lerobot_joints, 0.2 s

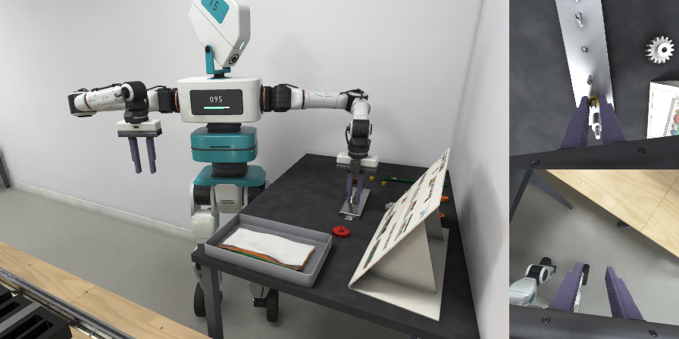R joints 94 51 -80 120 98 -100 67, 382 -204 182, 0 -1 -100, 4 -100 1, 40. L joints 105 104 -114 114 -97 82 -10, 292 510 42, 0 0 -100, 36 93 0, 17. Torso joints 393. Base. Camera 1315 287 538, -93 -12 -35, -11 99 -3
{"right_j1.pos": 94.2, "right_j2.pos": 51.3, "right_j3.pos": -80.2, "right_j4.pos": 119.6, "right_j5.pos": 98.4, "right_j6.pos": -100.3, "right_j7.pos": 67.0, "right_grip.pos": 31, "left_j1.pos": 104.6, "left_j2.pos": 103.9, "left_j3.pos": -114.5, "left_j4.pos": 113.5, "left_j5.pos": -97.3, "left_j6.pos": 81.9, "left_j7.pos": -10.2, "left_grip.pos": 13, "t1.pos": 393.2, "forward.pos": 0.0, "left.pos": 0.0, "turn_left.pos": 0.0}

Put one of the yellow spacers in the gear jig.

{"right_j1.pos": 94.2, "right_j2.pos": 51.3, "right_j3.pos": -80.2, "right_j4.pos": 119.6, "right_j5.pos": 98.4, "right_j6.pos": -100.3, "right_j7.pos": 66.9, "right_grip.pos": 31, "left_j1.pos": 103.6, "left_j2.pos": 103.6, "left_j3.pos": -115.5, "left_j4.pos": 113.1, "left_j5.pos": -97.7, "left_j6.pos": 79.9, "left_j7.pos": -10.1, "left_grip.pos": 0, "t1.pos": 393.3, "forward.pos": 0.0, "left.pos": 0.0, "turn_left.pos": 0.0}
